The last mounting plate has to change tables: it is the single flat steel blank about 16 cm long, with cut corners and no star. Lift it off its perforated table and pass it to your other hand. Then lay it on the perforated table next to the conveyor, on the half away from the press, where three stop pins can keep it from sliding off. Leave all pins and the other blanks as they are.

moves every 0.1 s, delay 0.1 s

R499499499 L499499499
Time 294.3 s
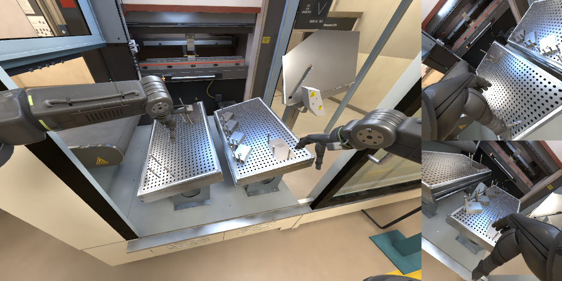C538 R585588339500600500480500598081t513490603i518589604m503590605r489590602l476588586e627541250 L466577357500600500520500402081t513510603i518411604m503410605r489410602l476412586e412530284

R498497507503501499500
R496494520506503498500
R494490535510505497500
R493488546513507495500
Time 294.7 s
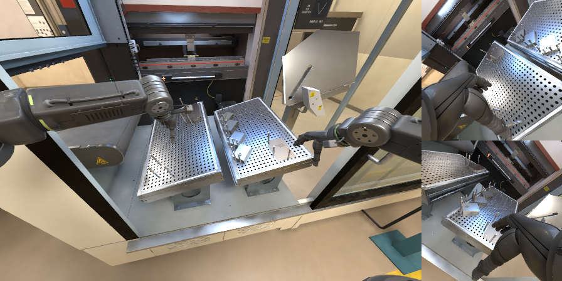C538 R584587346502600506483495598081t513490603i518589604m503590605r489590602l476588586e627546256 L466577357500600500520500402081t513510603i518411604m503410605r489410602l476412586e412530284

R493487553515508495500 L499500499
R494487555516508494500
R494487555516509494500
R494486555516510493500
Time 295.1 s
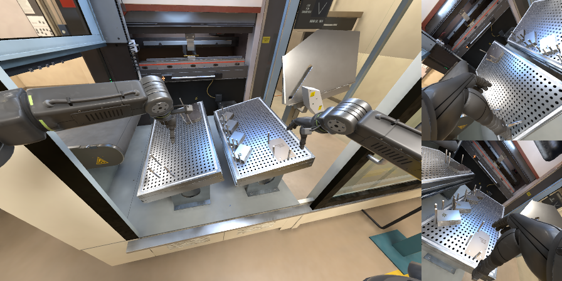C538 R583583363509598520490480598081t513490603i518589604m503590605r490590602l476588586e624560269 L466577357500600500520500402081t513510603i518411604m503410605r489410602l476412586e412530284

R495486555515511493500
R496487556515511492500e465523547
R498488556514512492500
R500488556514513492500
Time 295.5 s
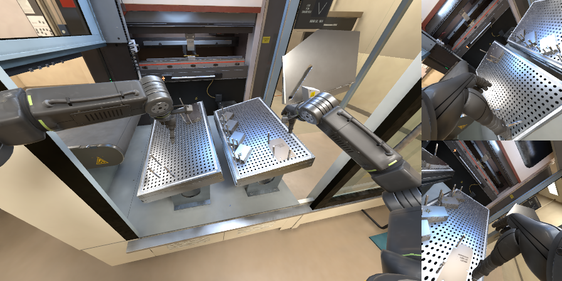C538 R582578384520592535501464593081t513490603i518589604m503590605r490590602l476588586e614574286 L466577357500600500520500402081t513510603i518411604m503410605r489410602l476412586e412530284

R503489555512514492500
R507491553510516491500
R510494545507516492500
R511496534505515494500
